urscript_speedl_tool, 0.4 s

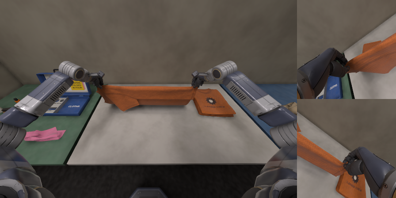R 306 382 542, 0 99 16, -1 -16 99, 0, tips 16 48 121, 22 59 126, 3 54 124, -13 50 122, -28 52 109. L -314 382 541, -1 99 16, 1 16 -99, 1, tips 14 -44 122, 17 -60 125, 2 -58 125, -13 -54 122, -27 -54 109. Base. Head 0 42. Camera 1450, 0 67 74, 100 0 0

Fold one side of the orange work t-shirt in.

speedl(in_tool([0.002, -0.020, 0.011, 0.00, 0.00, 0.00]), a=5) # right
rq_move(255) # right
set_thumb([0.000, 0.000, 0.000]) # right
set_index([0.000, 0.000, 0.000]) # right
set_middle([0.000, 0.000, 0.000]) # right
set_ring([0.000, 0.000, 0.000]) # right
set_little([0.000, 0.000, 0.000]) # right
speedl(in_tool([0.000, 0.020, 0.011, 0.00, 0.00, 0.00]), a=5) # left
rq_move(255) # left
set_thumb([0.000, 0.000, 0.000]) # left
set_index([0.000, 0.000, 0.000]) # left
set_middle([0.000, 0.000, 0.000]) # left
set_ring([0.000, 0.000, 0.000]) # left
set_little([0.000, 0.000, 0.000]) # left
set_base([0.000, 0.000, 0.000])
set_head([0.00, 0.00])
